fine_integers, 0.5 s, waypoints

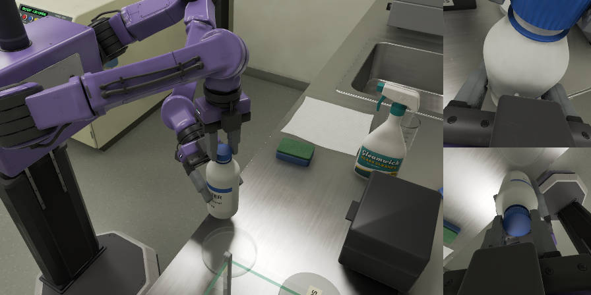R 561 48 211, 0 0 -100, -56 -83 0, 36. L 562 48 98, 79 -36 -50, -42 -91 0, 71. Camera 851 -455 708, -38 66 -65, 86 50 0
56050,4848,21071,30024,-9231,-14,3618,56175,4831,9790,24965,-5463,14369,7096

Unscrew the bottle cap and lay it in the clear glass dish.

55984,4810,22167,30822,-6042,-16,2632,56113,4868,9895,24942,-5416,14358,6100
